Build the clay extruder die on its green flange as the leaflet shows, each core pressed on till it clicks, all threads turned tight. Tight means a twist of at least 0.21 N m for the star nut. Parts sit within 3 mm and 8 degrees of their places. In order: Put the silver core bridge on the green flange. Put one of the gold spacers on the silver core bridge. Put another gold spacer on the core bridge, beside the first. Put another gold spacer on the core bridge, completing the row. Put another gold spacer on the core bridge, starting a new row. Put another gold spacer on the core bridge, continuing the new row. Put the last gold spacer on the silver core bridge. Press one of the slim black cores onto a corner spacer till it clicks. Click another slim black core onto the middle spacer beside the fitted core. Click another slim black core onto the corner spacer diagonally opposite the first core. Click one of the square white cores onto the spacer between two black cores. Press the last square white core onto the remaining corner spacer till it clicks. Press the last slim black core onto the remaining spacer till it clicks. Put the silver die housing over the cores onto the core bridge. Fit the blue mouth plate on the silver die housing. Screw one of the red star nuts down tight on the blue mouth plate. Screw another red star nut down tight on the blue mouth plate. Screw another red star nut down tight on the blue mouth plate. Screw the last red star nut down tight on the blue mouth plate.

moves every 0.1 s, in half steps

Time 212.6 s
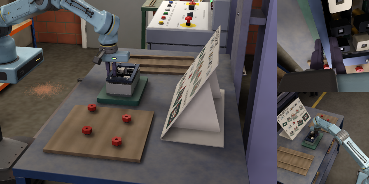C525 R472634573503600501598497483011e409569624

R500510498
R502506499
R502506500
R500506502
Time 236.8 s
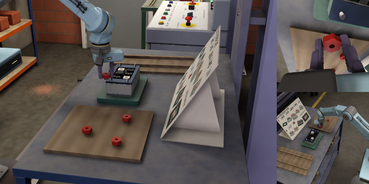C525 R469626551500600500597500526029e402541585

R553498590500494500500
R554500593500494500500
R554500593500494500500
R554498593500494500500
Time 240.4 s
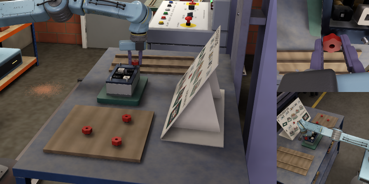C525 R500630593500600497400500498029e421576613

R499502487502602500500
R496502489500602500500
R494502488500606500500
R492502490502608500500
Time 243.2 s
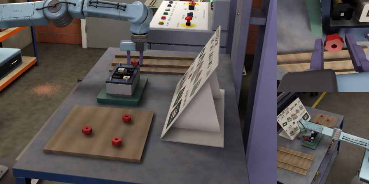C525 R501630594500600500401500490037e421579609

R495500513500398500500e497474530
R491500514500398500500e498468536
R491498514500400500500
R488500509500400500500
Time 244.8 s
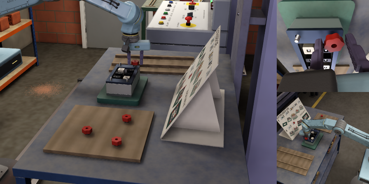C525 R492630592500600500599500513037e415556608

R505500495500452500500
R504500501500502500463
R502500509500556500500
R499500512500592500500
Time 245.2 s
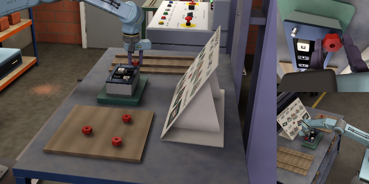C525 R493630592500600500599500515031e416557608

R501500515500604500500
R505500515500606500500
R507500514500606500500
R509500512500606500500e508518527
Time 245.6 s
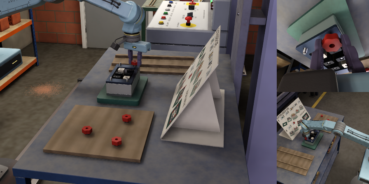C525 R494630595500600500580500440029e416559613

R510500511500604500500e508522527
R513500507500604500500
R513500505500604500500
R514500501500606500500
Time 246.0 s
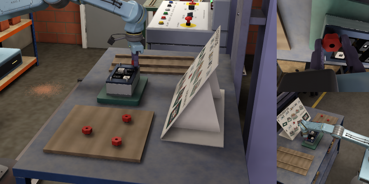C525 R496630597500600500513500401029e418564617

R515500499502606500500
R513500497500606500500
R514500493500606500500
R511500490502604500500
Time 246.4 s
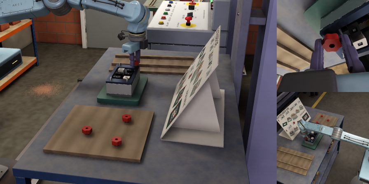C525 R499630596500600500438500421029e420571616

R509500490500602500500
R507500487500602500500
R505500487500600500500
R501500486500602500500
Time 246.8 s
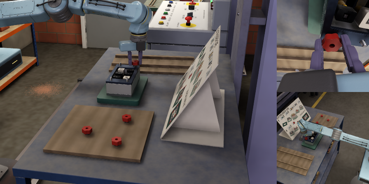C525 R500630594500600500401500486029e421576612

R499500485500604500500
R495500486500606500500
R493502486502606500500
R490502489501606502500
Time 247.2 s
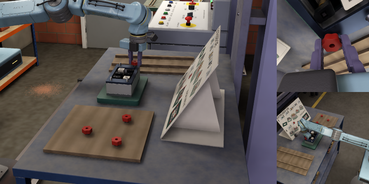C525 R500630591500600500420500560029e421576612

R488502491500608502500e501496523
R487502493500608502500e497494528
R484502496501610502500e497494530
R486502499502606500500e499494533
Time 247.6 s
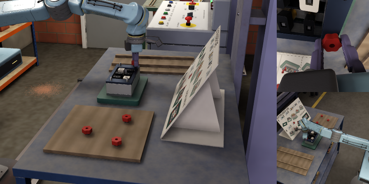C525 R497630589500600500490500600029e421574618

R490502500500568500500
R496502501500526500500
hold
hold
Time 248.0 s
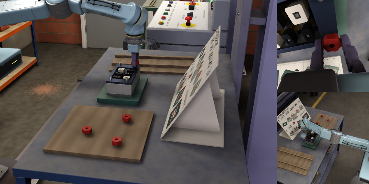C525 R496630589500600500521500598029e420574621

R498502500502498500510
R499502498502492500508
R505500495500454500500
R514498495500412500500
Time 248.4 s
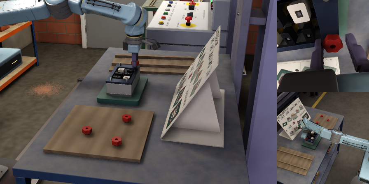C525 R497630589500600500507500600037e421574619

R516500500500392500500
R516500504500390500500
R514500509500390500500
R512500511500390500500
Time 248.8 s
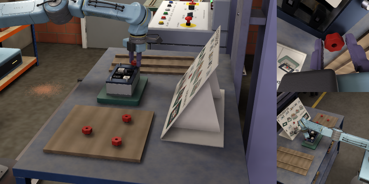C525 R500630590500600500432500573037e421578611

R509500514500392498500
R507500516500398498500
R502500517500400500500
R501502515500400500500
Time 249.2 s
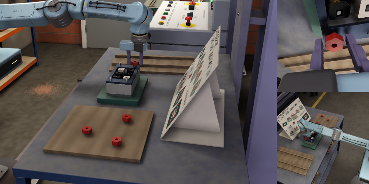C525 R501630593500600500400500503037e421580608

R496500516500400500500
R492498517500400500500
R491500514500398500500e494468534
R489500512500398500500e492468533
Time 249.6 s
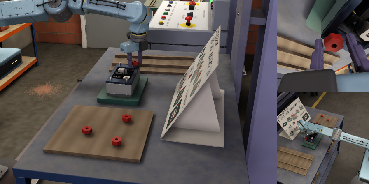C525 R500630596500600501426500433037e421574614

R488500509498400500500
R486498507500398498500
R485500505500398500500
R484500500500396500500
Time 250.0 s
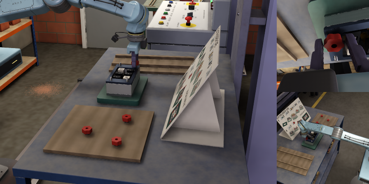C525 R497630598500600501493500400037e419567618

R484500498500396498500
R483498494500394498500
R486498491498392500500
R489500487498392500500
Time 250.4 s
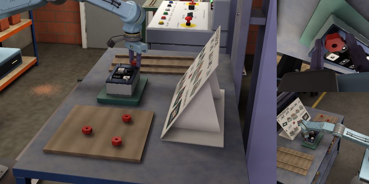C525 R494630596500600500566500425037e417559616

R491500486500392498500
R492500484500394500500e495488478
R497500485500396500500e495496478
R501500486500396500500e498500473
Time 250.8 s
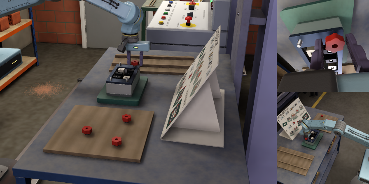C525 R492630594500600500600500496037e416557611

R503498486500424498500e501502480
R505500495500466500463e502508490
R505500505500520500500
R502500509500572500500
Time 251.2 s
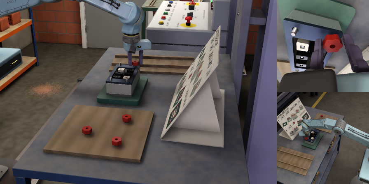C525 R493630592500600500597500524031e416557608

R501500513500600500500
R503500513500606500500
R505500514500606500500
R507500512500606500500
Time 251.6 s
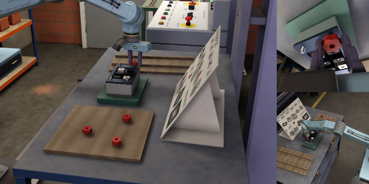C525 R494630595500600500586500449029e416559613

R508500510500606500500e509522525
R511500507500608500500e510528521
R511500505502606500500e510528511
R512500503502606500500
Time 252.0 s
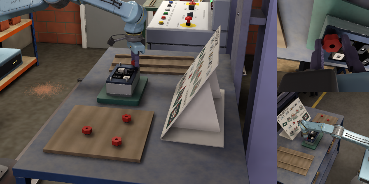C525 R496630597500600500523500403029e418564618

R512500501500606500500
R513500497500606502500
R512500494502604500500
R510500492500602500500
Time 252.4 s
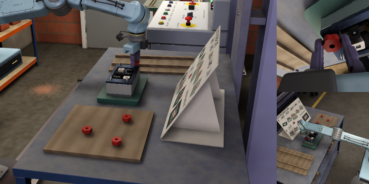C525 R499630596500600500447500415029e420571616

R508500492500602500500
R507500489500602500500
R505500489502602500500
R503500488502600500500
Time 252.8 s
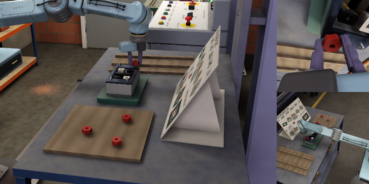C525 R500630594500600500403500477029e421576613

R499500487500600500500
R497500487500602500500
R494500488502602500500
R492500490502604500500
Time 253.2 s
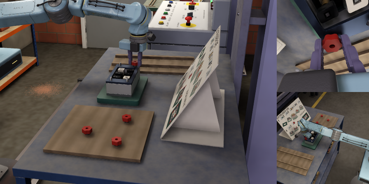C525 R500630591500600500414500551029e421576613

R490500491500606502500
R489502493501608502500e499500520
R487502495502612500500e501498529
R486502499500612500500e500496535
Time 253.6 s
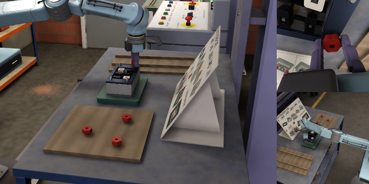C525 R498630589500600500478500598029e421575618

R487502501501604502500e498498526
R492502500501564502500e499500514
R498500500500522500500e501500504
R500500500
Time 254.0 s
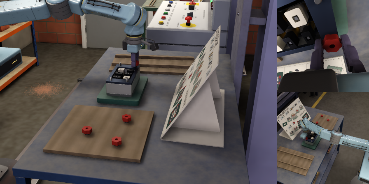C525 R496630590500600500528500596029e421575622

R500500500500500500500
R500500500500500500510
R500500498500500500507
R500500498500492500500
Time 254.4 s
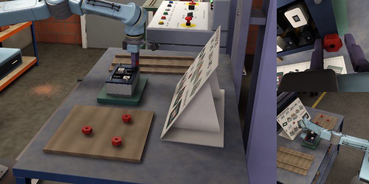C525 R496630589500600500528500596037e421575621

R505502495500454500500
R514500495500412500500
R517500498500394500500
R516500504500390498500
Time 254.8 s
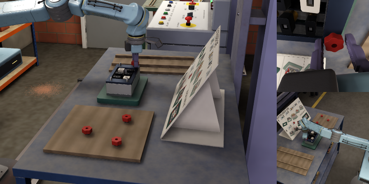C525 R498630589500600500474500597037e421576615

R514500509500390498500
R514498511500390500500
R509500512500392500500
R507502514500394500500
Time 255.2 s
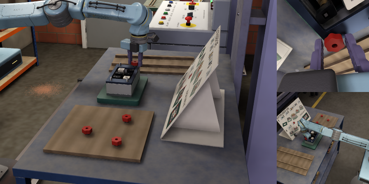C525 R501631591500600500411500546037e421579609

R504498517500396500500
R501500515500398500500
R496500516500400500500
R494500517500400500500
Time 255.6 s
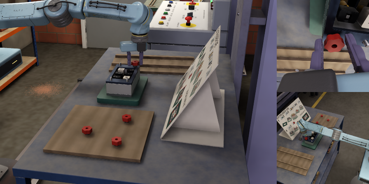C525 R501630594500600500404500471037e421579610

R493500513500400500500e496472536
R489500512500400500500e493468537
R487498511500398498500
R486500507500398500500
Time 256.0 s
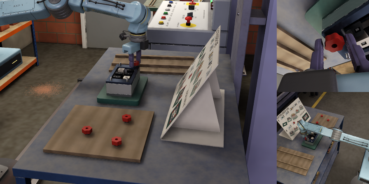C525 R499631597500600501451500413037e420572617

R485500505498396500500
R483500504499396498500
R484498500500396498500
R485498494500394500500
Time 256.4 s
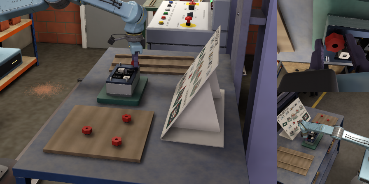C525 R496630598500600500527500404037e418563619

R486500491500394500500
R488500489500396500500
R489500485500396500500
R493500484500396498500e494486482
